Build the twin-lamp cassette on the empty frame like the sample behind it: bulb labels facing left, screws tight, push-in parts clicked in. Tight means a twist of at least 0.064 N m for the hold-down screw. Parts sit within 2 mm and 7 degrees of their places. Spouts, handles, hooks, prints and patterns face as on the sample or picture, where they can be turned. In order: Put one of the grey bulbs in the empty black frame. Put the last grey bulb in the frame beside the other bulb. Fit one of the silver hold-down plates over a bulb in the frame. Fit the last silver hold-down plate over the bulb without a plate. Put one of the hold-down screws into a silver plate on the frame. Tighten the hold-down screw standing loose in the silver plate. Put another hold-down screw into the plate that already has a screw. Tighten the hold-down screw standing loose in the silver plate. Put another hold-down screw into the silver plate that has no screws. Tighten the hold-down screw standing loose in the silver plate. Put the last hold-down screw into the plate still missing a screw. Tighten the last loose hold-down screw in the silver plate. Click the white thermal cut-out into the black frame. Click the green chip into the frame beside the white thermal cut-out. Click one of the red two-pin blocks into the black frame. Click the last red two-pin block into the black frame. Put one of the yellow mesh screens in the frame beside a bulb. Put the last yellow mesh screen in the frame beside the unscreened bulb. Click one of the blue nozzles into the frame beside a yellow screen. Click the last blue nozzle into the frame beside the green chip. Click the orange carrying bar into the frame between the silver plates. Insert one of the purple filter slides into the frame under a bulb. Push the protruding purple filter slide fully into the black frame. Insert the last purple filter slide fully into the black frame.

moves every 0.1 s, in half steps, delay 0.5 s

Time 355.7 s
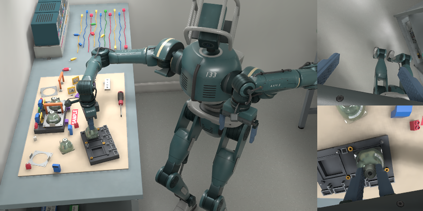C539 R419821610500600500466500594023e426773684 L566763532499600500419499559110e634720561

R501502498
R501504498
R500508500
R500508500
R500508500
R500510500
hold
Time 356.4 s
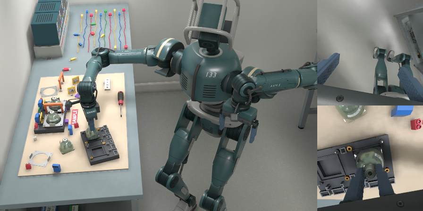C539 R419822610500600500466500594023e426774684 L566763532499600500419499559110e634720561

R500500500
hold
hold
hold
hold
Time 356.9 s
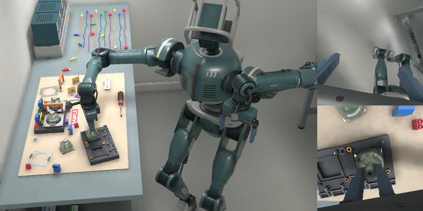C539 R419823610500600501466499594023e426774684 L566763532499600500419499559110e634720561

hold
R499494502
R499490502
R500490500
hold
hold
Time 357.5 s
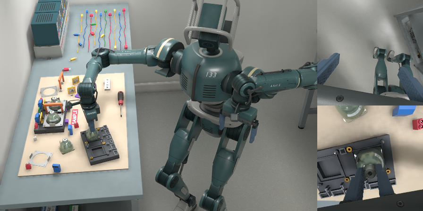C539 R419823610500600500466500594023e426774684 L566763532499600500419499559110e634720561

hold
hold
hold
R500502500
R500506500
R500510500
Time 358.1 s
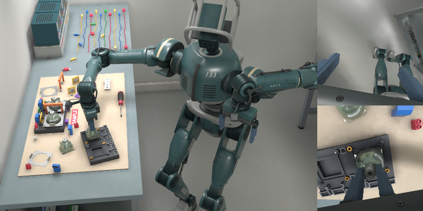C539 R419821610500600500466500594023e426774684 L566763532499600500419499559110e634720561

R500512500497502501500
R500510500
R500498500500500500500
hold
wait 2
R500500500
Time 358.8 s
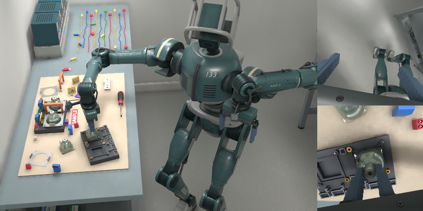C539 R419824610500600499467501594023e426774685 L566763532499600500419499559110e634720561

hold
hold
R500494500
R500490500
hold
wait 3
